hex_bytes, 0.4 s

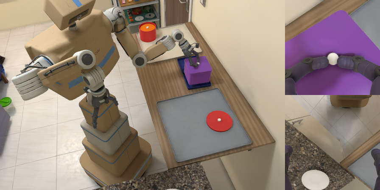R -241 854 667, 0 100 0, 58 0 81, 126, tips 0 -74 146, 0 74 147. L 262 1049 1181, 55 80 -25, -41 0 -91, 11, tips 0 15 130, 0 -13 131. Base. Camera 2095, -7 74 67, 100 9 0

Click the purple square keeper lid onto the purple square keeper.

8008008008008008000008008008008008008007537F98DC800800800FFF800800800800800800800800800
